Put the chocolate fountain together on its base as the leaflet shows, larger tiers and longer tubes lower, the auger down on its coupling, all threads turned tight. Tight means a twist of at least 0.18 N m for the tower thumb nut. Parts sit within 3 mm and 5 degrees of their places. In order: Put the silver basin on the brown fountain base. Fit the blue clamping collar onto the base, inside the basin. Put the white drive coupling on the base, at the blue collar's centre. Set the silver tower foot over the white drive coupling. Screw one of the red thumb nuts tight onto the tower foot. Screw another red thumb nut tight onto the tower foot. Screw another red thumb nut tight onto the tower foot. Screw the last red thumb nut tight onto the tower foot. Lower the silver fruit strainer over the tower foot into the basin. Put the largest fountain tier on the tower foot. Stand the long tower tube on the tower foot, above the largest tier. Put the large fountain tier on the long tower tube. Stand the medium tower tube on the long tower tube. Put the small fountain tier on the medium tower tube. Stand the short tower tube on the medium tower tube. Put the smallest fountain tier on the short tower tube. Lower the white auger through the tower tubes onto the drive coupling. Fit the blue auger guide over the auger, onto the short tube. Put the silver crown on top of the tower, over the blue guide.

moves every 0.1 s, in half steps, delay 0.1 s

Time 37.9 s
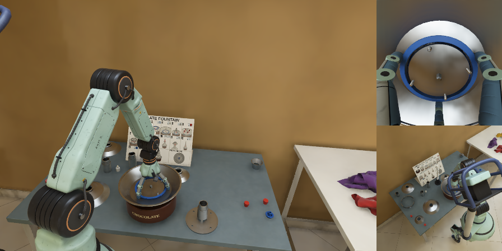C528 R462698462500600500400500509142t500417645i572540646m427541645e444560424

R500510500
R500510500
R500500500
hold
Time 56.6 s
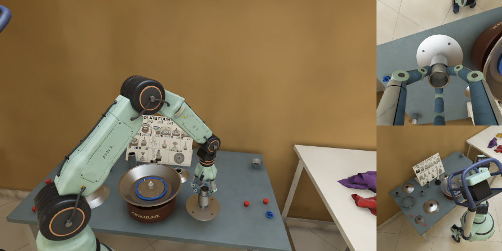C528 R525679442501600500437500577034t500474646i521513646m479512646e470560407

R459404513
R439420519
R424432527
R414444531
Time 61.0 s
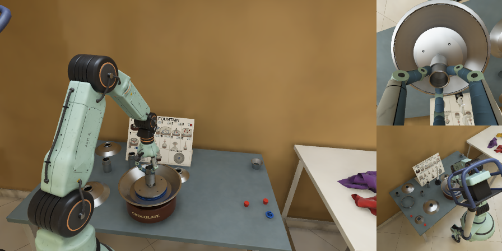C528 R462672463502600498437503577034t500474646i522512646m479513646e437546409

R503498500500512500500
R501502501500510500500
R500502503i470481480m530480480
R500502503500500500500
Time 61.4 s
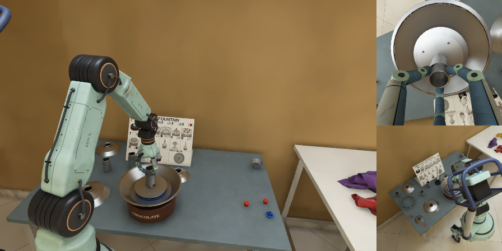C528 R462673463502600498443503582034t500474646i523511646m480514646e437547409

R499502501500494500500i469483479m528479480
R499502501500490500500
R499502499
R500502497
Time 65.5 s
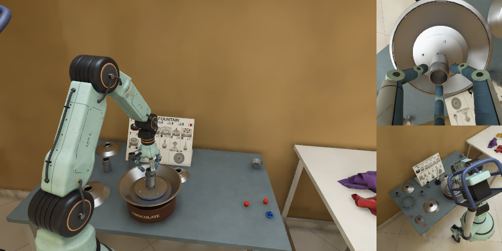C528 R462672463502600498462503592051t500466646i529516646m471517647e437547410

R466450506500506500500
R434482514500510500500
R408518520500514500500t500504500i496498500m505497500
R401534521501516501500
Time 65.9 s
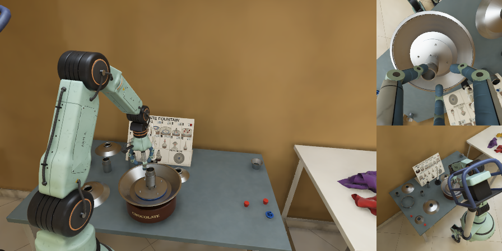C528 R451666465503600498467502594051t500466646i529516646m471517647e433543405

R401534521501516501500t500504500
R398534521500516503500t500500501i499500500
R398534521500514503500t500506499i492496498m508495497
R398534521501514501500t500501500i499500500m502499500
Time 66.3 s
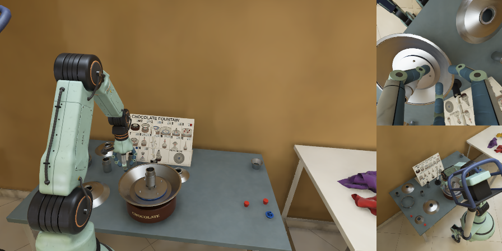C528 R430673470502600498479502598042t500470647i525515646m476514647e426546411

R398536521503516503500t500507498i492495498m508495497
R398536521503516503500t500500501i502501501m497502501
R398534521501516501500
R398534521501516501500
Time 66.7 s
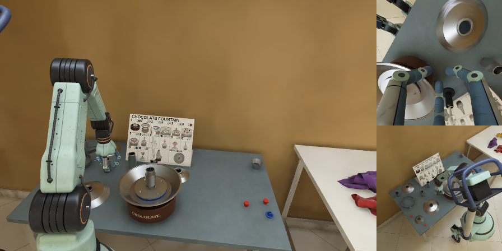C528 R408681474502600499490502599032t500475646i521512646m480511645e418551418

R400534523501516501500t500499500
R398536521503514503500
R398536521501514504500
R398534521500516503500
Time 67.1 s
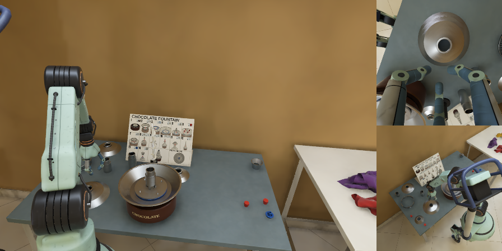C528 R386689478502600499501501600038t500473647i523514646m477513646e407559425

R401534521501516501500
R398534521501516501500
R398534521501516501500
R401534521503514503500
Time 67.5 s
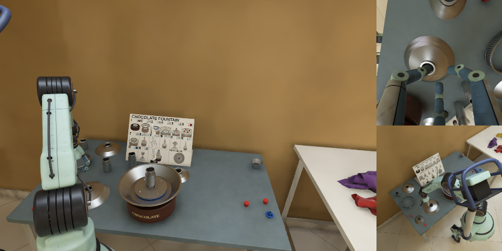C528 R363696483501600499514501599038t500473647i523514646m477513646e394569430

R401534521503514503500
R401534521501516501500
R398534521501516501500
R400534523501514501500
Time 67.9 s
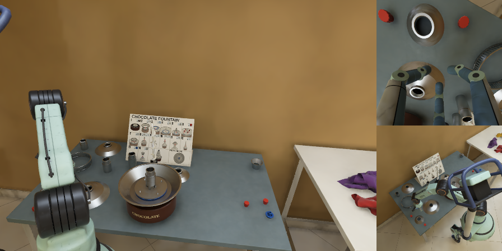C528 R342704487501600499525500597038t500473647i523514646m477513646e382582434

R403534520501514501500
R411532520501514501500
R424526518503512503500
R444520512501508504500
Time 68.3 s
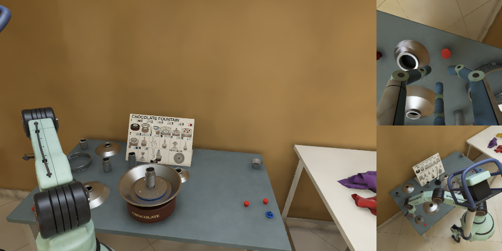C528 R321710491501600499535500594038t500473647i523514646m477513646e370600435

R469512506500504503500
R486504503501502501500
hold
hold
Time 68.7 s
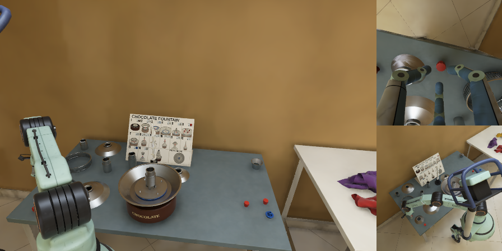C528 R315713492500600500538500592038t500473647i523514646m477513646e366610434

R500508503500500500500
R499520507
R497536506
R497544506t500505500i496498500m504498500
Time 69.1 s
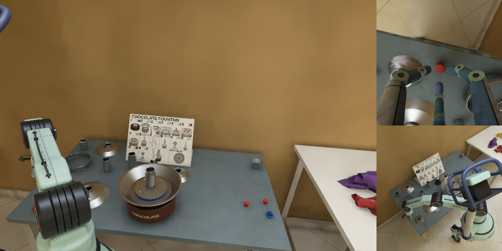C528 R315715493500600500538500592038t500473647i523514646m477513646e366612435

R499540504
R499526501t500505500i496498500
R500512500t500505500i496498500m504498500
Rt500505500i496498500m504498500
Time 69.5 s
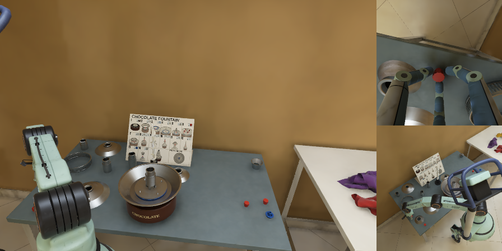C528 R314723494500600500538500592029t500478647i519512646m481511646e365620435

Rt500505500i496497500m504498500
Rt500500499i496497500m499500500
Rt500499500i499499500
Rt500507497i494496496m508495496
Rt500513495i489494494m514491493
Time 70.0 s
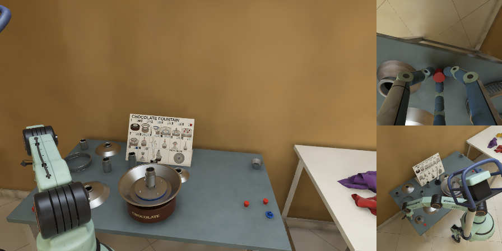C528 R314723494500600500538500592024t500480647i516509647m481511647e365620435

Rt500513495i488493494m515491493
R500498500
R501488499i489493494
R507474498
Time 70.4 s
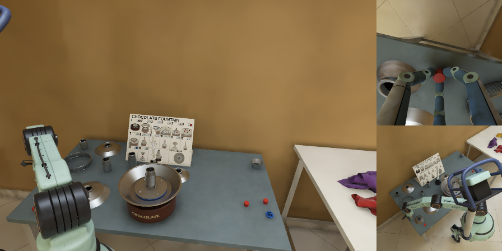C528 R314723494500600500538500592020t500483646i515509646m483511646e365620435

R530460492
R555452484500502500500
R577454475i488493493m514490492
R593460470499502499500t500513494i486492492m516489491
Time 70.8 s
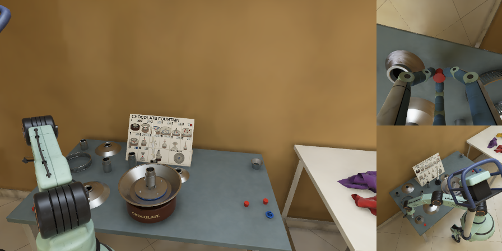C528 R321715492500600501539500592020t500483647i515509646m483511646e369606435

R599462470t500515493i484491491m518488490
R599464470t500516492i484490490m519488489
R600462469499502499500
R600462469
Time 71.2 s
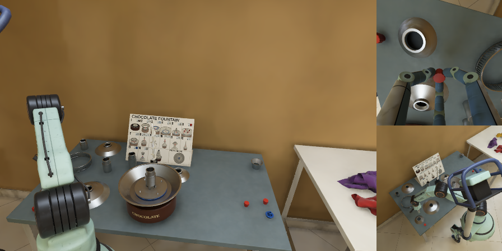C528 R341707486500600501540500592020t500483646i514509645m483510646e380585434

R599464470499502499500
R597464472
R596464470499502499500
R599464470
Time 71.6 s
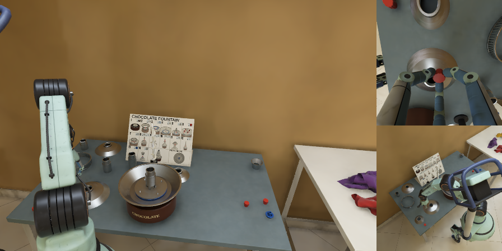C528 R363699479499600501541499591020t500483646i514509645m483510646e392570430

R597464472499502499500
R599462470
R599462470499502499500
R599464470
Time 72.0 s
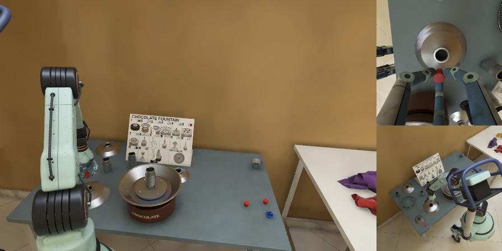C528 R384691473499600501542500591020t500483646i514509645m483510646e405558424

R599464470499502499500
R597462472
R600462472499502499500
R597464472
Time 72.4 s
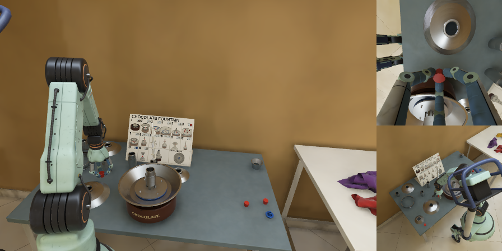C528 R405683466499600501543500590020t500483646i514509645m483510646e416550416

R597464472497502497500i485490491
R597464472
R599466470500502497500
R599474470
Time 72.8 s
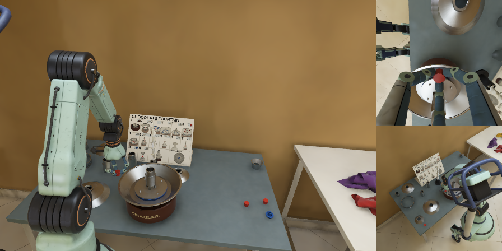C528 R427675460499600500544500590020t500483646i514509645m483510646e425544406

R593500473499502499500
R583534478
R556564485
R525576494
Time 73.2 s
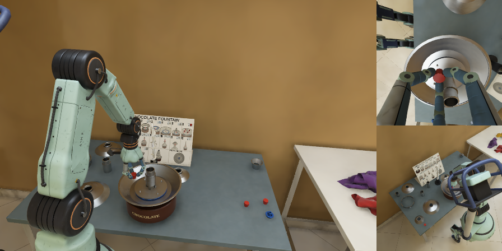C528 R447675454499600500546500589020t500483646i514509645m483510646e432543404

R507562498
R501538499
R500518500
Rt499511495i491493495m514491493
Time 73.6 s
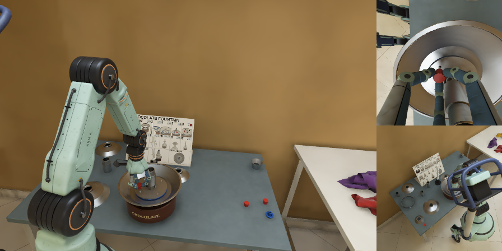C528 R450688453500600500546500589020t500483646i514509645m483510646e436549413

Rt499511495
R500500500t499511495
R500502500t499511495
R497504500
